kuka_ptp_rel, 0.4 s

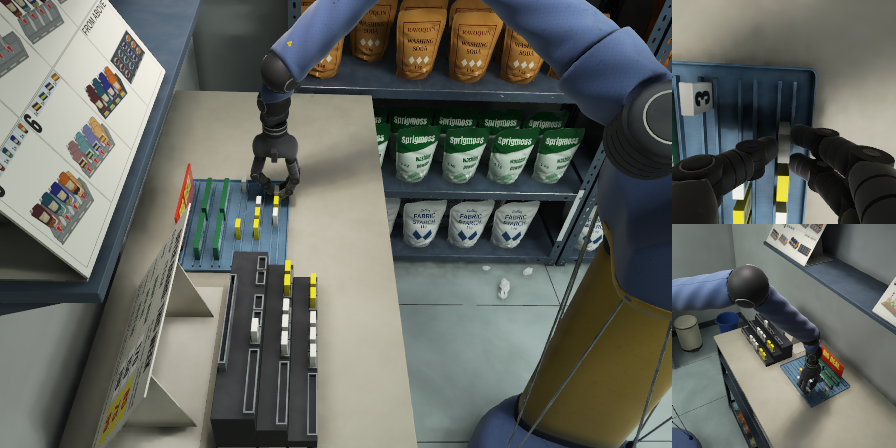R joints 52 130 -113 95 -34 19 -50, -91 -974 56, 0 -1 -100, -33 94 0, 8, tips 0 -16 178, 15 15 179, -15 15 180. Torso joints 813. Base. Camera 947 -506 1037, -69 -20 -70, -32 95 5

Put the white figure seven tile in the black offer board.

PTP_REL {A1 -1.27, A2 0.98, A3 1.62, A4 0.61, A5 -0.60, A6 0.74, A7 0.02}
GRIP(0.0)
SET_thumb({thumb_x 0.0, thumb_y 6.3, thumb_z -2.3})
SET_index({index_x 0.0, index_y -4.7, index_z -1.4})
SET_middle({middle_x 0.0, middle_y -4.9, middle_z -2.1})
